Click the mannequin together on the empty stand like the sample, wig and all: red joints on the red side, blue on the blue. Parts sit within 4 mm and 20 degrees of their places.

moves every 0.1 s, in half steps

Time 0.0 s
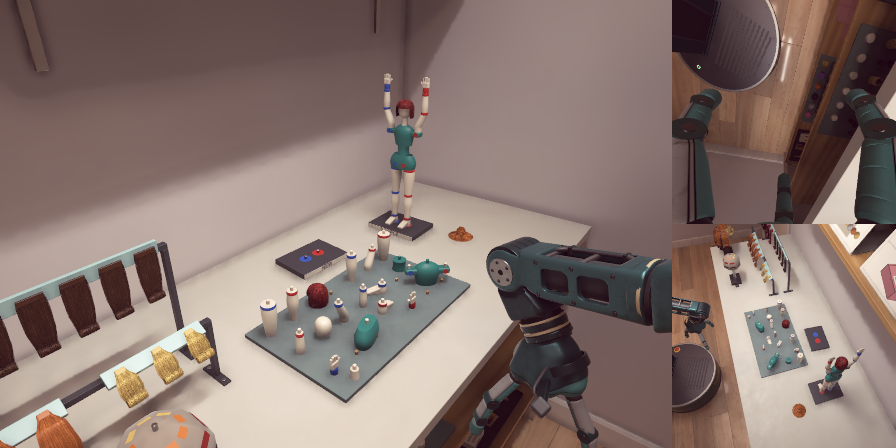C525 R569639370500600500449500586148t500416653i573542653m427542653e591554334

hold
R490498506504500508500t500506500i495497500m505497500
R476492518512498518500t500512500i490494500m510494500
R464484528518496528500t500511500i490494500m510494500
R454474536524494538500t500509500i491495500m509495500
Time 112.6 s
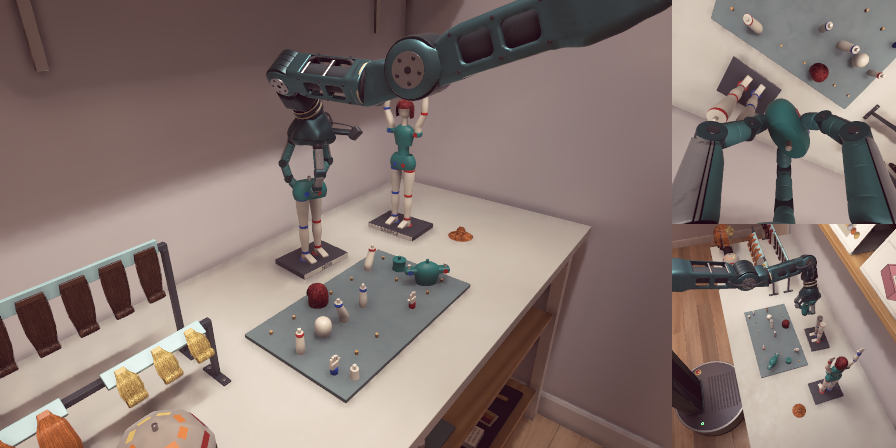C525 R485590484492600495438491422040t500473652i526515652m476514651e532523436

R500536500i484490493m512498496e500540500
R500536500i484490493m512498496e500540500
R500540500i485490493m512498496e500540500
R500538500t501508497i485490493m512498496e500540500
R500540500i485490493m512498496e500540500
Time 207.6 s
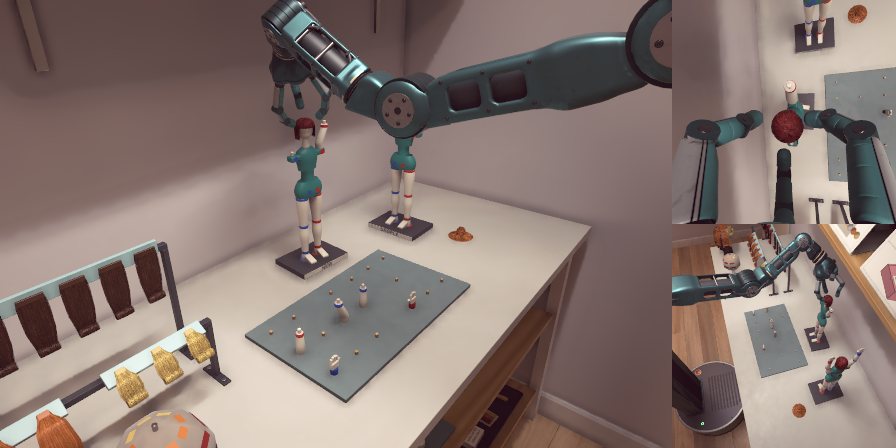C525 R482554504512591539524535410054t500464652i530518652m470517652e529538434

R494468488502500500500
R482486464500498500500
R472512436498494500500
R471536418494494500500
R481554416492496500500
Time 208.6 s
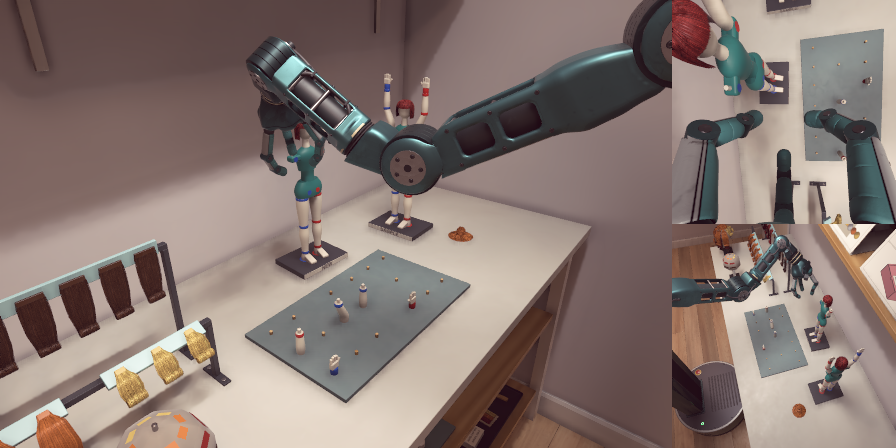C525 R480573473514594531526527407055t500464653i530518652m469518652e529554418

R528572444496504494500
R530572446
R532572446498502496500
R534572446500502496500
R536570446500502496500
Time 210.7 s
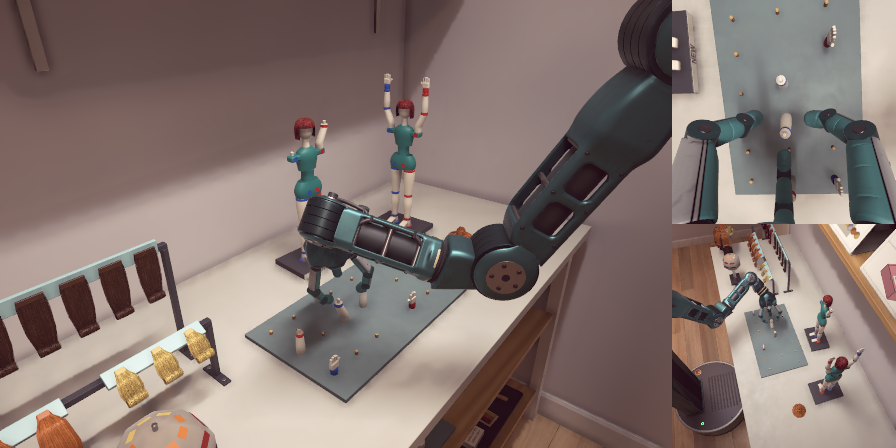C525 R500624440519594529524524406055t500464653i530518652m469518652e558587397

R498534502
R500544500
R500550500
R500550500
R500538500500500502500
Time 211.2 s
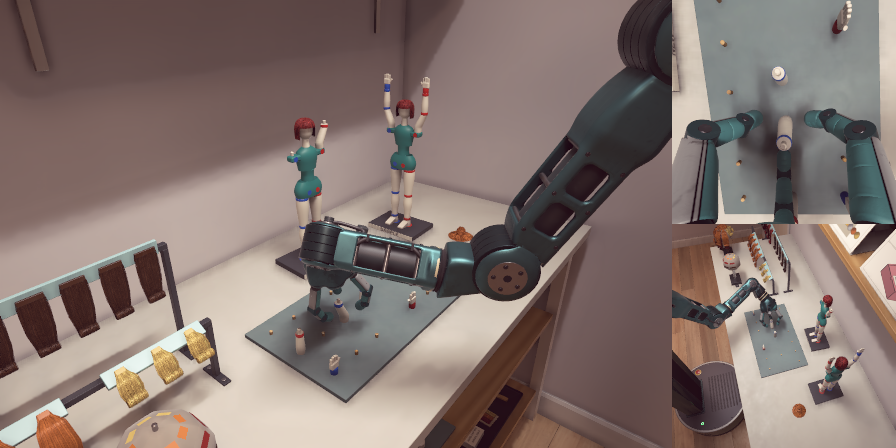C525 R500636440519594529524524406055t500464653i530518652m469518652e559587397

R500522500
R500510500
hold
hold
hold
Rt500506500i496498500m504498500
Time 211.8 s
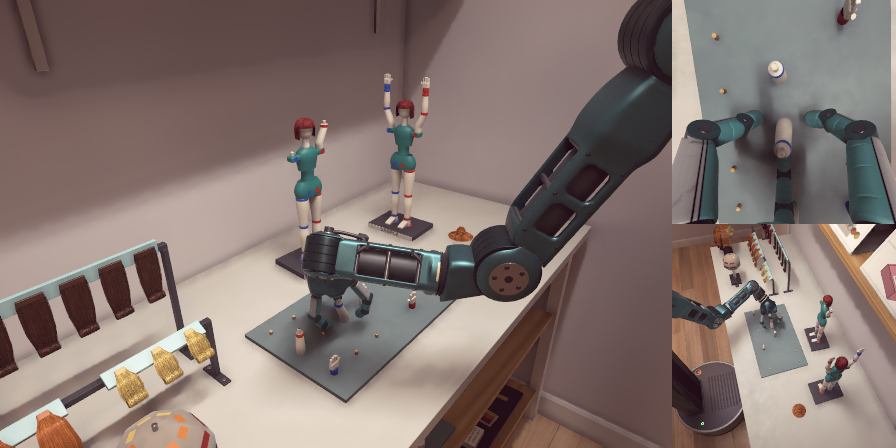C525 R500639440518594529524524406055t500464653i530518652m469518652e559587397

Rt500511500i491495500m509495500
Rt500512500i490494500m510494500
Rt500512500i490494500m510494500
Rt500512500i490494500m510494500
Rt500511500i490494500m510494500
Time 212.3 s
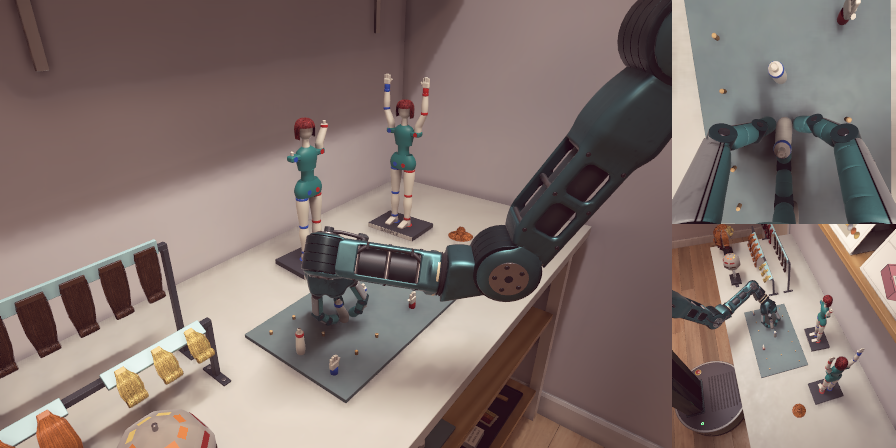C525 R500639440518594529524524406025t500480653i518511653m481511652e559587397

Rt500505500i496497500m509495500
Rt500504500i495497500m504497500
Rt500505497i494496497m505497497
Rt500513493i485491491m513492491
R500492500t500515492i482489488m517490489
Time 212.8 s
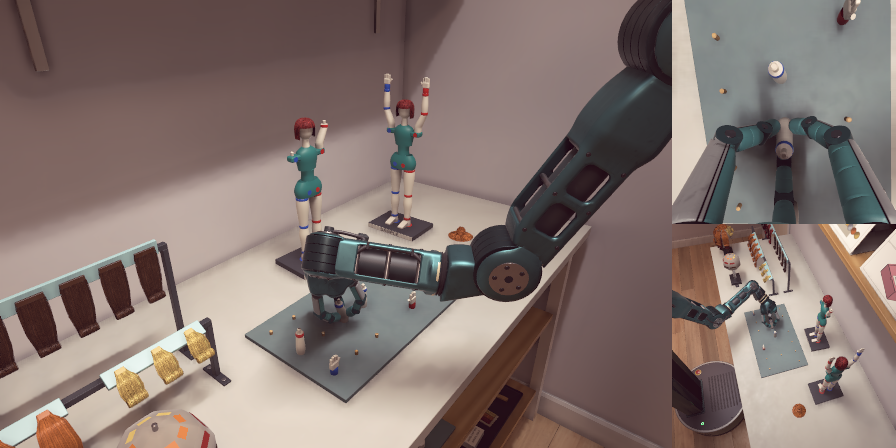C525 R500639440518594529524524406013t500486652i513508653m486508652e559587397

R500476500t500513493i483490489m516491490
R498460502t500514493i482490489m517490490
R496446506500502500500t500515492i482489488m518489489
R484432518500504498500t500516492i481489487m519489488
R470420536500506496500i480488487
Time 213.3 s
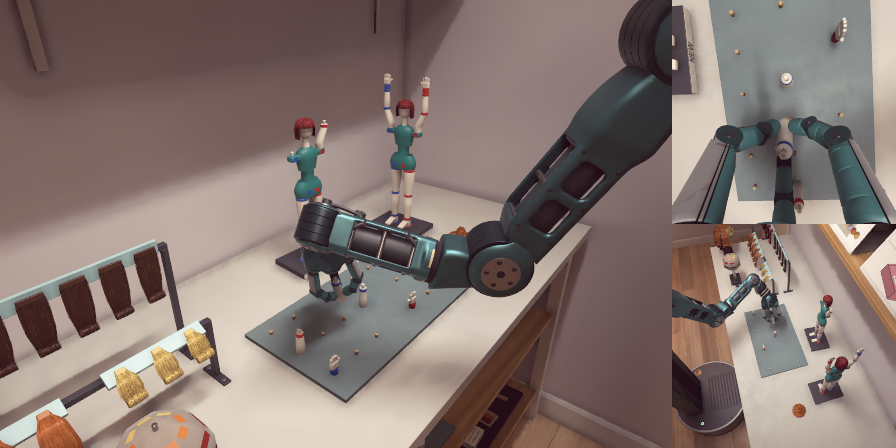C525 R498625443519594529523524406012t500487652i513507652m486508652e557586397

R458410552500508494500t500516491m520488487
R450404562500510494500i480488486
R448402568498508496500
R448400570498508496500
R452400570498506498500
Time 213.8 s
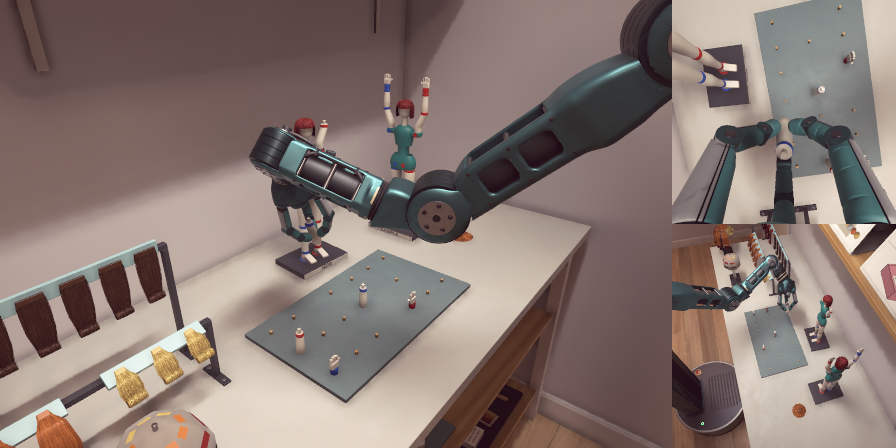C525 R486600460525593526516522404012t500487652i513507652m487508652e537569408

R452398570498502500500
R456400572496500502500t500517491i479487486m521488486
R460398572496498502500
R466400572496496504500
R468400574496494506500
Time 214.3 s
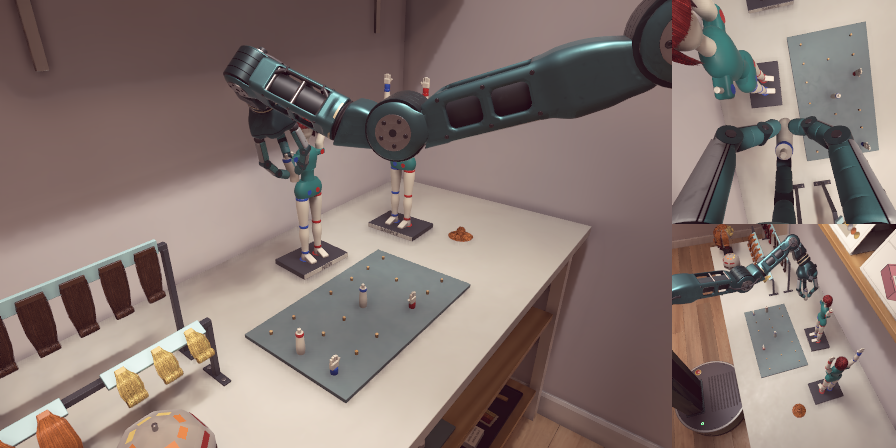C525 R475574479524595522517519403012t500487652i513507652m487508652e524542422

R476410574498494508500
R486426574500494510500
R496454568504494508500
R506478560506498506500
R508504542
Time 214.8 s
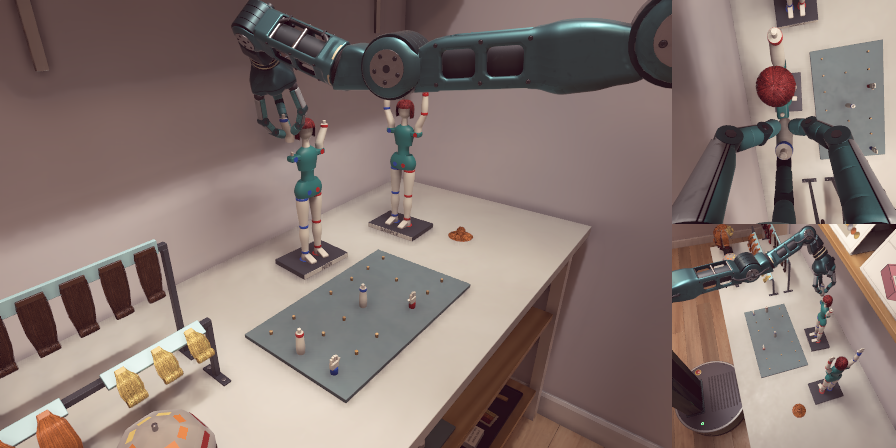C525 R474561496517595524519521404012t500487652i513507652m487508652e523522432

R504522520
R498524502
R498516498
hold
hold
hold
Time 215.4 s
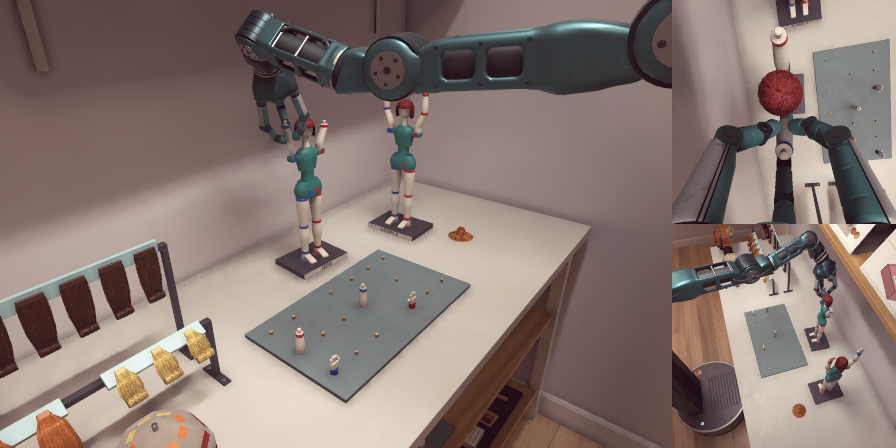C525 R474564497517595525519522404012t500487652i513507652m487508652e524523433

R500506500502500498500
R500510498502500496500
R500512498
R500508500
R500508500
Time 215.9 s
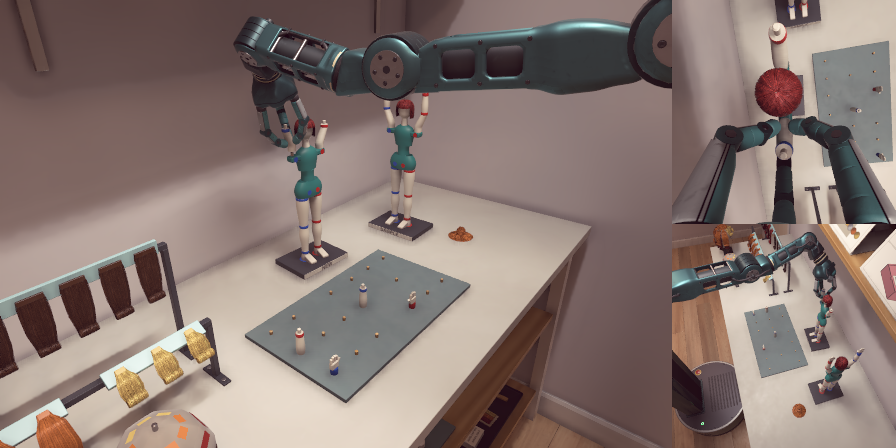C525 R474567497519595526520522404012t500487652i513507652m487508652e524523433

R500508500
R500510500
R500508500
hold
hold
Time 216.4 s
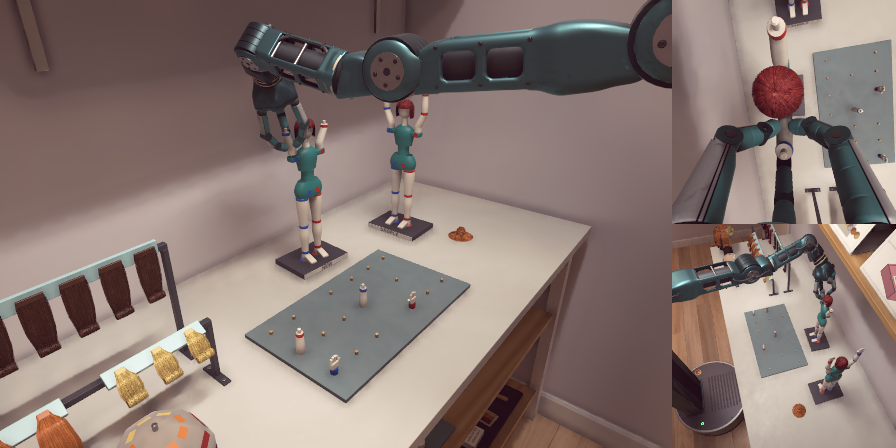C525 R474569497519595526520522404012t500487652i513507652m487508652e524523433

hold
R502508500
R500516500
R500518500
R500520500
hold
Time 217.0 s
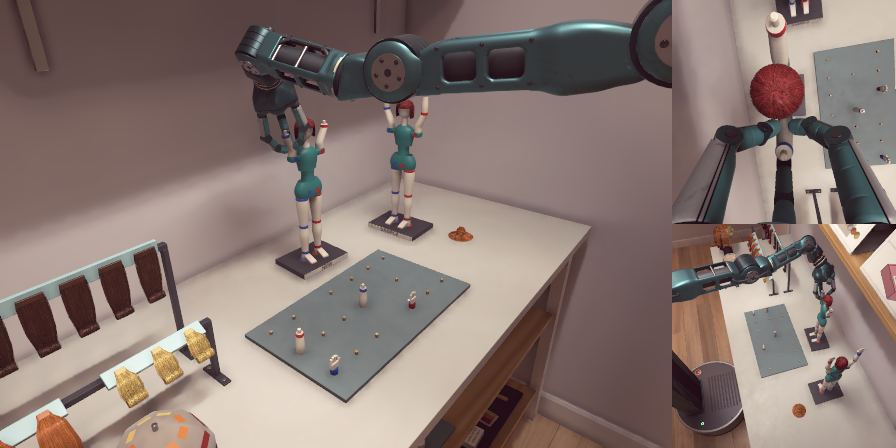C525 R474570497518595527520523405012t500487652i513507652m487508652e524524433

hold
Ri478487485m521487486
hold
hold
R502506502
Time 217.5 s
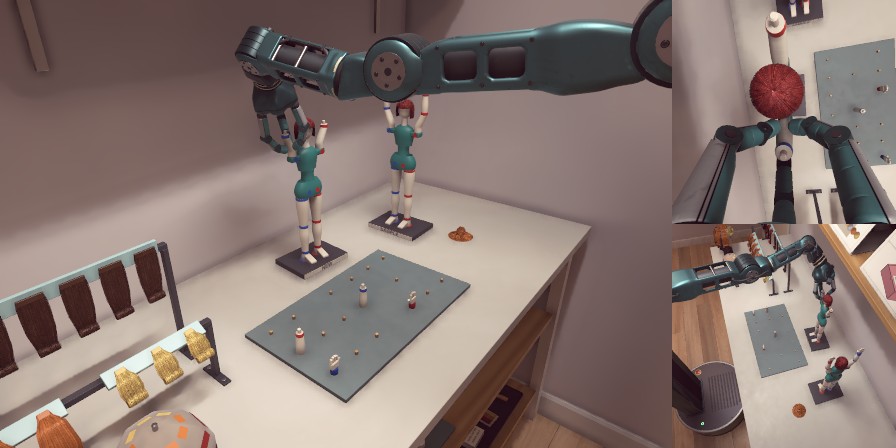C525 R474570497518595527520523405012t500487652i513507652m487508652e524523432

R502494502
R500492504
hold
R502494498
hold
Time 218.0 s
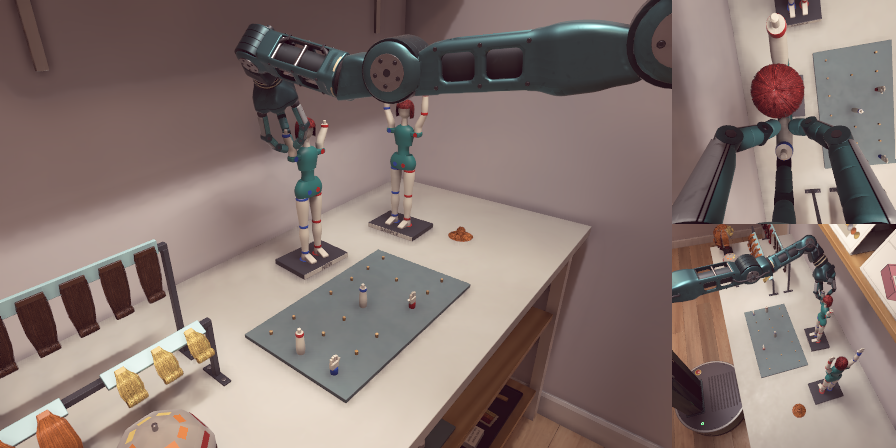C525 R474569497519595526520522404012t500487652i513507652m487508652e524524433

hold
hold
Rt500511495i486491492m514491492
Rt500503499i496498499m504498499
Rt500499500i501500500m499500500
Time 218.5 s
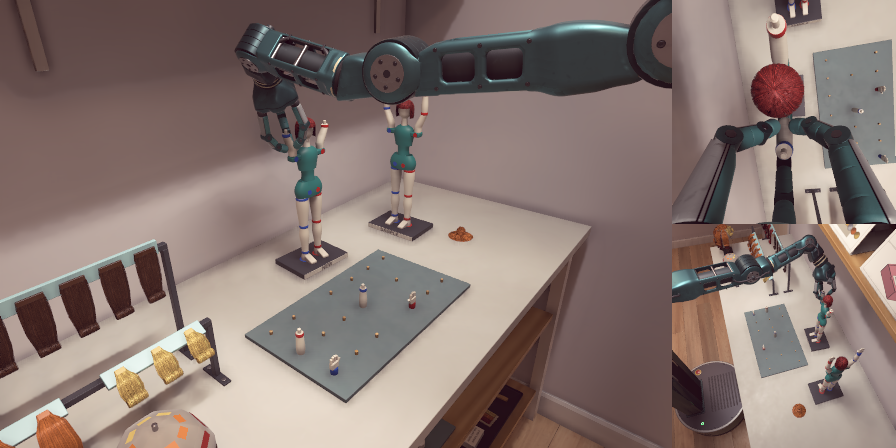C525 R474569497519595526520522404014t500486653i513508653m486508653e524524433

Rt500499499m499501499
Rt500498499i501501499m499501499
Rt500498499i502501499m499501499
Rt500493500i506503499m495503499
Rt500487501i510506501m489506500
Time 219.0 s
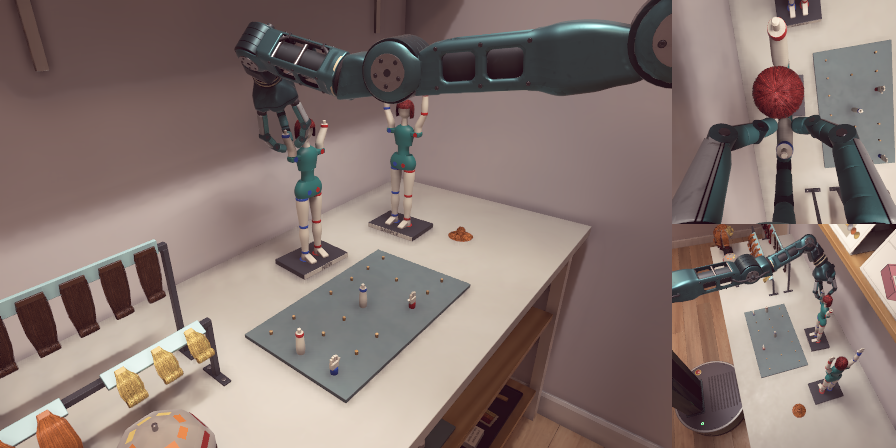C525 R474568497519595526520522404024t500481652i517510652m481511652e524524433

Rt500484501i513508501m487508500
Rm491505501
hold
hold
R500492500
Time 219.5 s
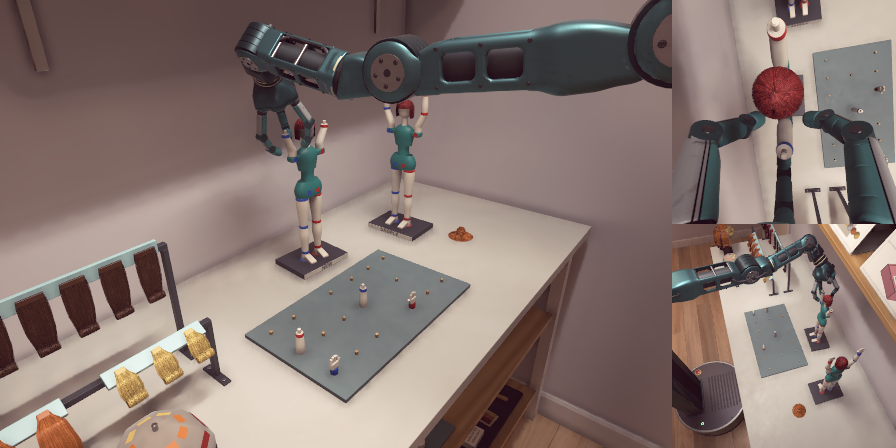C525 R474569497519595526520522404050t500467653i529517653m471517653e524524433

R500468500
R498444496502500500500
R496430486506502498500
R498440464508510496500
R508476426506524494500
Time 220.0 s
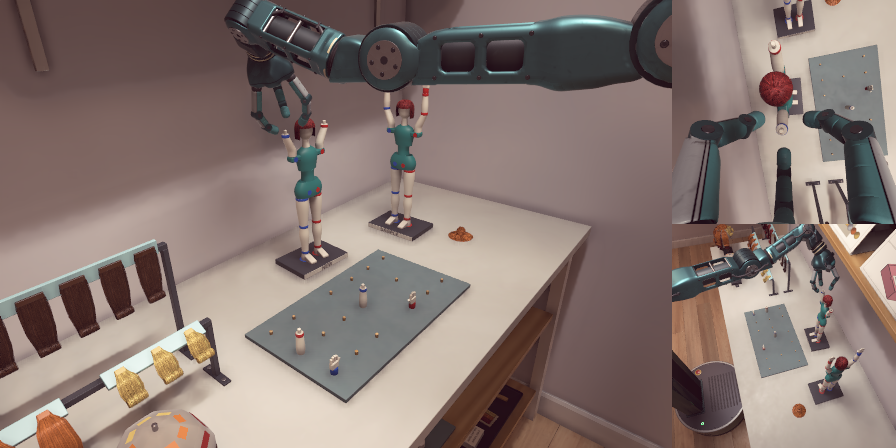C525 R474555492522593528515526405051t500466653i529517653m471517653e522519430

R519522396504536492500
R535560394500540494500
R549582408498540498500
R562598430498536502500
R566606446500532506500
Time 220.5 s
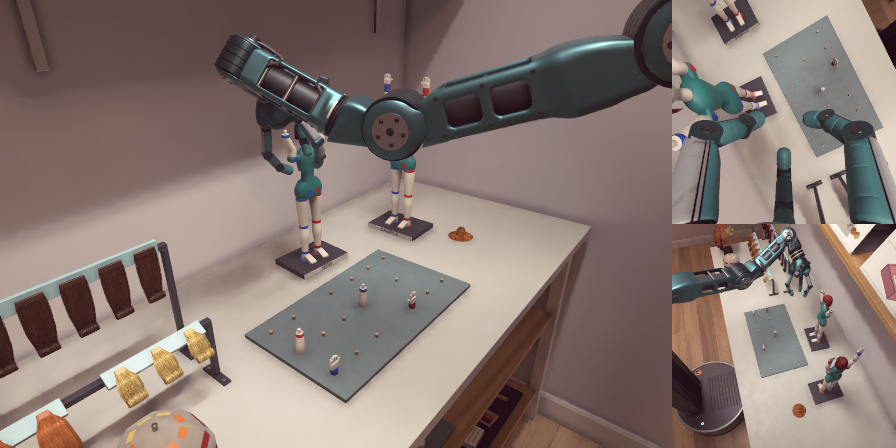C525 R485573469530593520484526405051t500466653i529517653m471517653e522541419

R566614456502528510500
R566616460504524512500
R564616464506518512500
R564614468508514514500
R564612468508514518500
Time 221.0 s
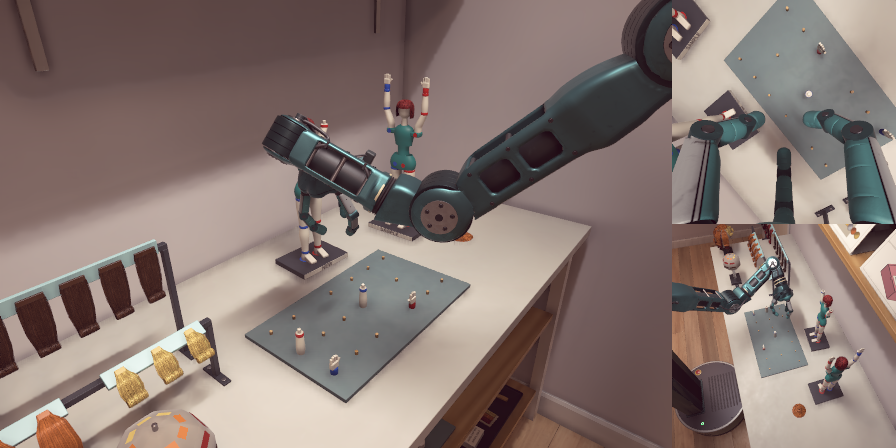C525 R501603459522595521464528411051t500466653i529517653m471517653e539571411

R562606470506514518500
R552596474504512516500
R538584480502508512500
R522570488502504508500
R510554494
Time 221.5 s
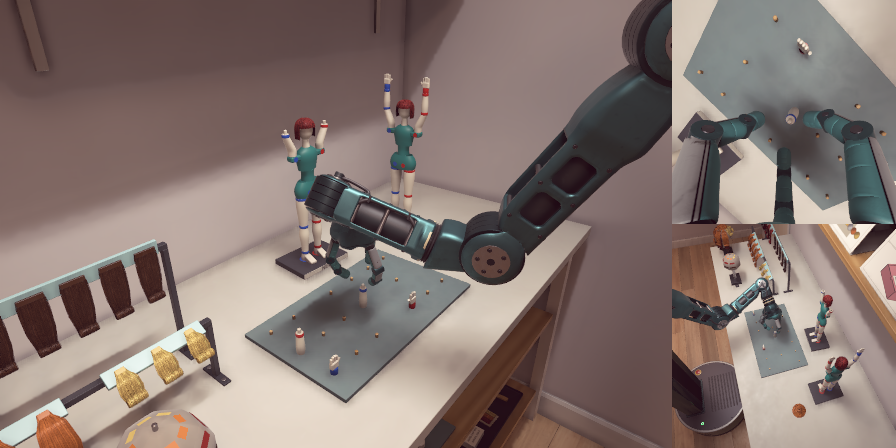C525 R511624453512597523454526415051t500466653i529517653m471517653e557585404

R502528498
hold
hold
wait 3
R500498502
hold
